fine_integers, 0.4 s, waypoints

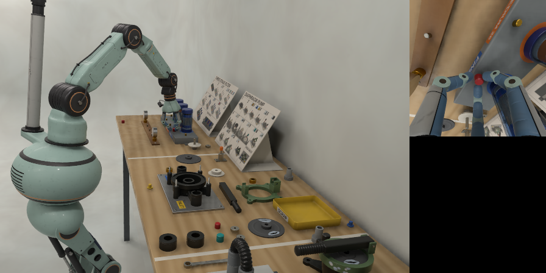R 568 65 56, 12 -8 -99, 87 -47 14, 21, tips 0 -18 146, 16 10 146, -16 10 146. Base. Camera -720 -1447 641, 68 67 -30, 72 -70 5
56832,6516,5580,25911,15397,960,2082,0,-1786,14650,1633,963,14641,-1571,962,14598,0,0,0

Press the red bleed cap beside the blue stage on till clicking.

57106,6387,7339,26329,15642,634,2192,0,-1821,14651,1641,981,14638,-1662,952,14646,-1,-16,-1
